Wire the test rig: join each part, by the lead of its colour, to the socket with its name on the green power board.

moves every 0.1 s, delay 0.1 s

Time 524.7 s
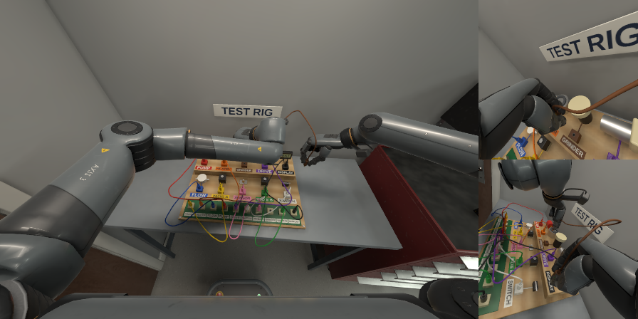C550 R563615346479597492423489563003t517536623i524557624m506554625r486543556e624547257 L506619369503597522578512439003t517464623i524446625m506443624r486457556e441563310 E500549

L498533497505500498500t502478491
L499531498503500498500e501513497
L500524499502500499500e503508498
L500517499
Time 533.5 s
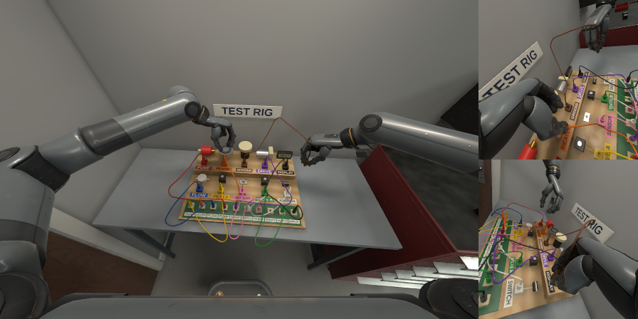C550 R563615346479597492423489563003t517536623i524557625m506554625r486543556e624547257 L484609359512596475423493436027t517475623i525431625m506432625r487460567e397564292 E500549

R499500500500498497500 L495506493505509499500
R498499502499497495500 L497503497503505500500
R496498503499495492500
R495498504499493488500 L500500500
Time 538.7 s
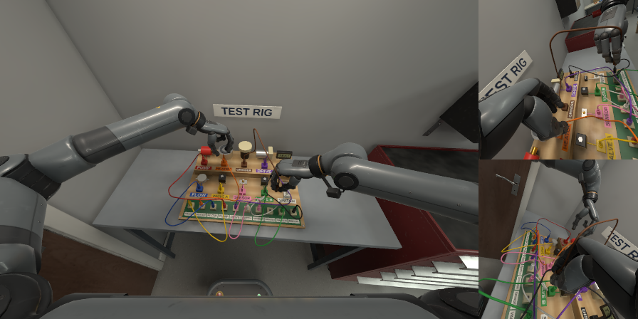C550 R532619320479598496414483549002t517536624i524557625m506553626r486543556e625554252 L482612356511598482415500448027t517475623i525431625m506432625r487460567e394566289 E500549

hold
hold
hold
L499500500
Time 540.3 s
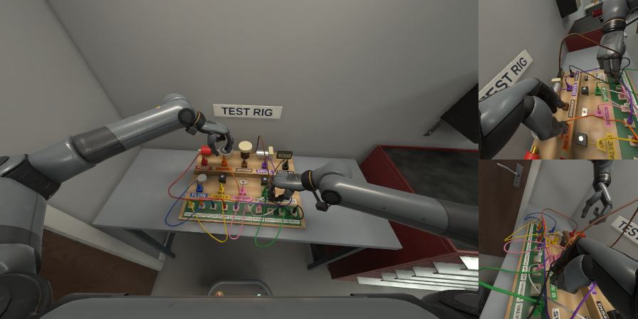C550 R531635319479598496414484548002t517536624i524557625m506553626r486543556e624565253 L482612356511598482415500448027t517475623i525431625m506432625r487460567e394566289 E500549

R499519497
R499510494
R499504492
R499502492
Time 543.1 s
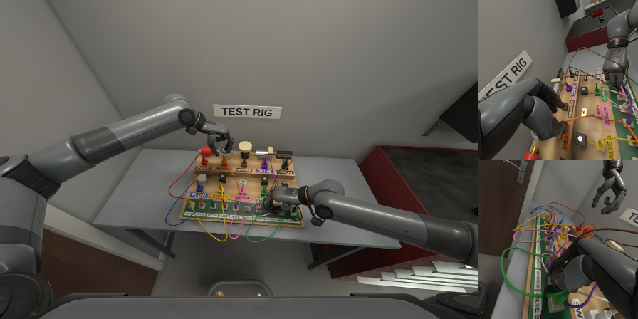C550 R531650316476597496415481548000t518541622i525561626m506545621r486543556e623573252 L482612357511598482415500448027t517475623i525431625m506432625r487460567e394566290 E500549

hold
R500501501
hold
hold
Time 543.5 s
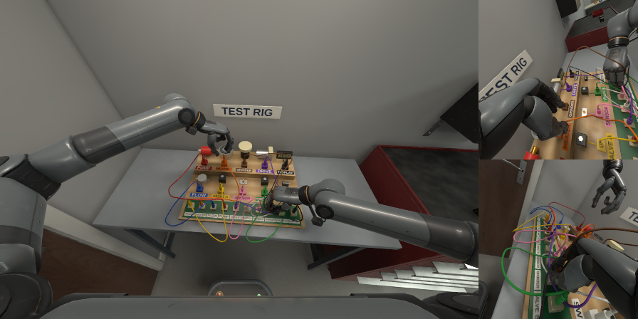C550 R531650315476597495415482549000t518541622i525561626m506544621r486543556e623572252 L482612356511598482415500448027t517475623i525431625m506432625r487460567e394566289 E500549

R500499501
R501498501
R500498501500500500500t501517493i499484494m500496498
Rt501514495i499485495m500497499
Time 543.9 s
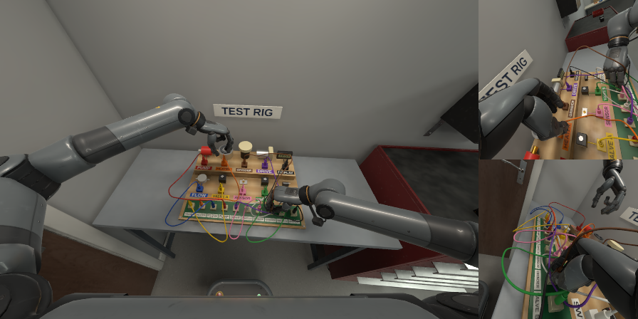C550 R532650315476597494415482549000t518541622i525561626m506544621r486543556e624572251 L482612356511598482415500448027t517475623i525431625m506432625r487460567e394566289 E500549

Rt501517493i499484494m500496498
Rt501514495i499486495m500498499
hold
Rt501513495 L499500500
Rt500507497i499491497m500504500r500499502 L496499501499500499500
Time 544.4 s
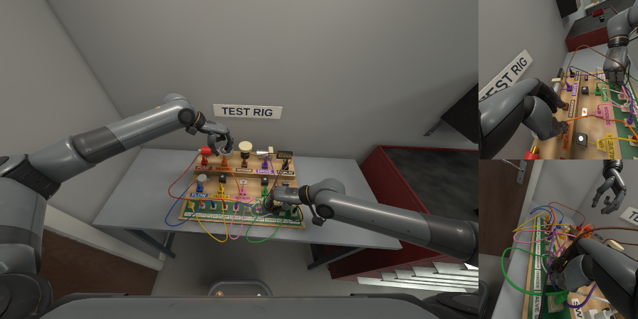C550 R532650315477597494415482549000t518540623i525561626m506545622r486543556e624572251 L482612356511598482415500448027t517475623i525431625m506432625r487460567e394566289 E500549

Rt499495500i500500498m500515502r500499505 L493497501498499498500
Rt499486501i501507499m500517502r500498509 L488496501498499497500
R500498500t499484501i501507498m500522503r500499508 L484494501498499496500
R500495501t499485501i501506499m500519502 L480493501497499495500
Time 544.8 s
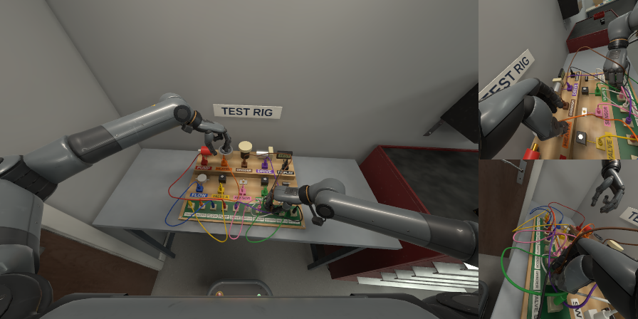C550 R532649315476597494415482549001t518539622i525563625m506550622r487541560e623572251 L480611356513597480415500447027t517475623i525431625m506432625r487460567e393566287 E500549

R502490503t499490500i500505499m500509501r500500502 L477492500496499495500
R508483506t499493500i500503500m500502500 L473490497496499496500
R514476508m500498500 L470489495496499496500
R522471507t499498500i500500501 L468488492496499497500
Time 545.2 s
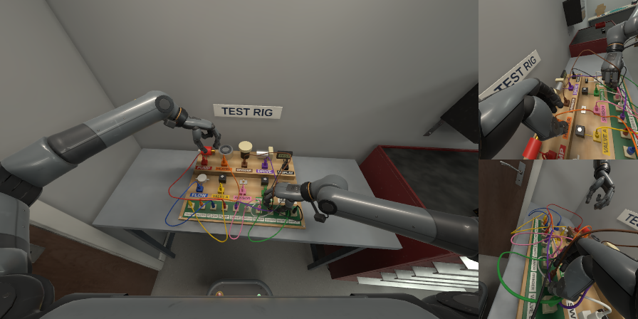C550 R533645316476597495415482549032t517522623i526570624m506570624r487540566e624568251 L470607356521595476416504446027t517475623i525431625m506432625r487460567e388565283 E500549

R529469506t498499500i500499501 L468489489496499498500
R532469505t498499500i500498500 L470489486497500499500
R532469503t500503500i500498500 L471489485498500500500e486485480
R532469503t500504500 L472489482498500501500
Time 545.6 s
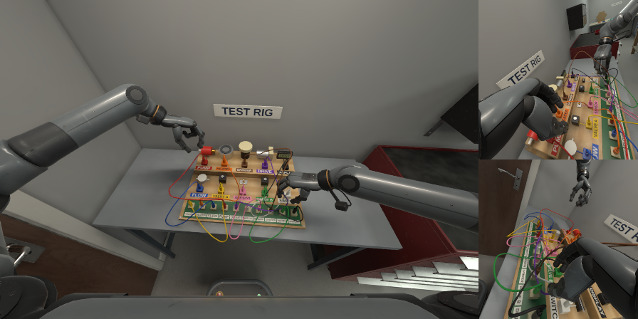C550 R544632319476597495415482549031t516521623i526570625m506569624r487540566e626553248 L456602351524593472417505444027t517475623i525431625m506432625r487460567e382562275 E500549

R532468503 L473489481499499502500
R533467505t500502500 L476491482500499502500
R534467506 L480492483500499502500
R535468509 L484493486500498502500
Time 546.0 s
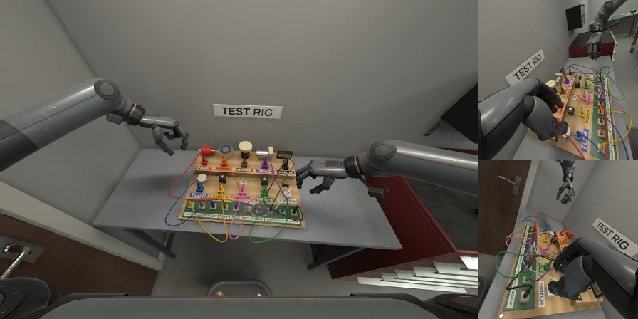C550 R559618321477597495415482549027t516525623i525569625m506569624r487540566e625537243 L444597344523593471418503443027t517475623i525431625m506432625r487460567e377554265 E500549

R534471510 L488494488500498502500
R527477509 L491496491500499502500
R517485505 L493497493
R508493502
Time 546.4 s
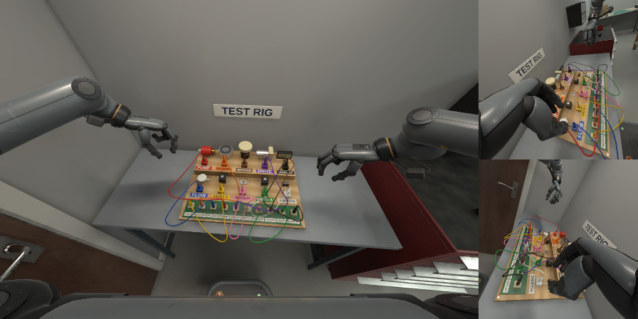C550 R572605325477597495415482549027t517525623i525568625m506569624r487540566e622527240 L438595338521594472419500441027t517475623i525431625m506432625r487460567e374548257 E500549

hold
L500500500
hold
hold
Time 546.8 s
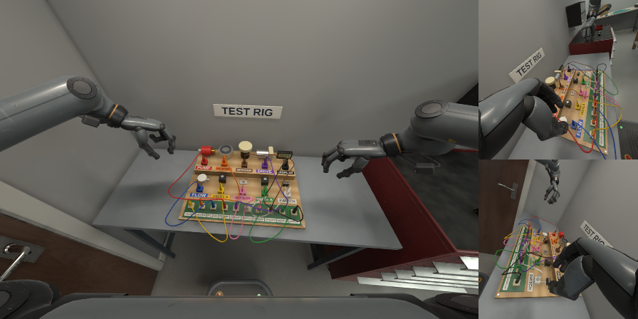C550 R575604325477597494415482549027t517525623i525568625m506569624r487540566e622527240 L437594337520594472419500441027t517475623i525431625m506432625r487460567e374547256 E500549

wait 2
L499501501
hold
L500500500
hold
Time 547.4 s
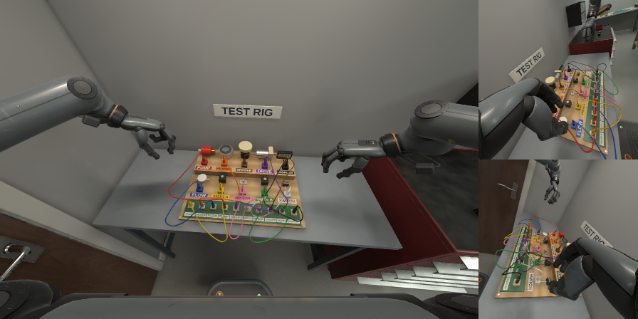C550 R574604325477597494415482549027t517525623i525568625m506569624r487540566e622527240 L437594337520594472419500442027t517475623i525431625m506432625r487460567e374547256 E500549

hold
hold
hold
hold
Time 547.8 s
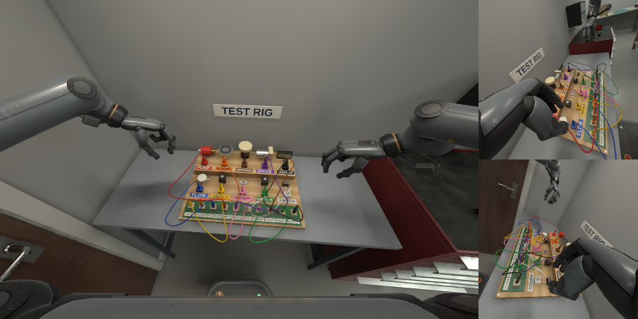C550 R574604325477597494415482549027t517525623i525568625m506569624r487540566e622527240 L437594337520594472419500442027t517475623i525431625m506432625r487460567e374547256 E500549

hold
hold
hold
hold
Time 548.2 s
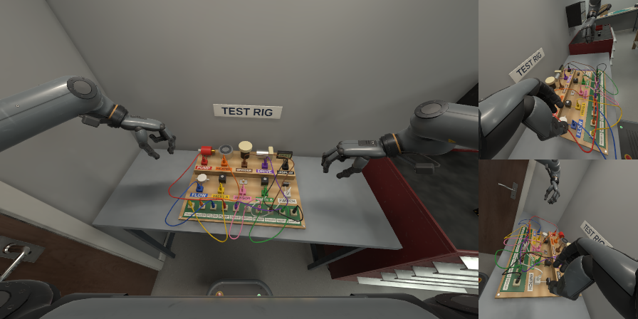C550 R574604325477597494415482549027t517525623i525568625m506569624r487540566e622527240 L437594337520594472419500442027t517475623i525431625m506432625r487460567e374547256 E500549

done
